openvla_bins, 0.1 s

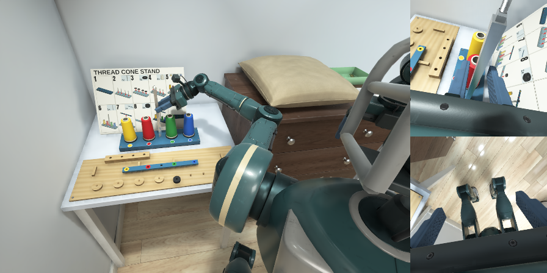R 430 14 546, -4 75 66, 87 36 -35, 110. L -195 -123 840, -88 43 17, -18 -66 73, 28. Base. Camera 1417, 4 -75 -66

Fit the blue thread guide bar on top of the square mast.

128 128 128 128 128 128 255 133 118 121 128 128 128 66 128 128 128
